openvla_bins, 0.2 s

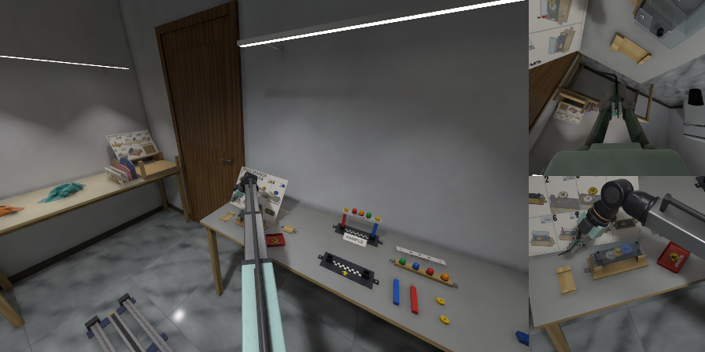R -203 152 1204, -53 59 61, -12 66 -74, 2. Camera 771, 0 -92 -40

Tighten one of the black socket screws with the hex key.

156 128 113 91 165 188 0
